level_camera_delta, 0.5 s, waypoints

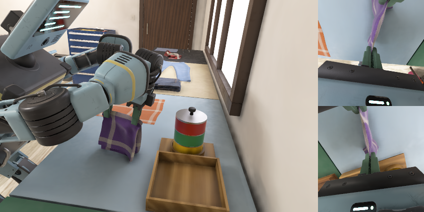R -62 347 643, -18 98 5, 28 0 96, 3. L -163 340 674, -9 100 4, -27 2 -96, 4. Base. Camera 498, 2 41 91, 100 -5 0

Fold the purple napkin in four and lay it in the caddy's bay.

R477469461504554505501 L500469503505554505501 B500500500
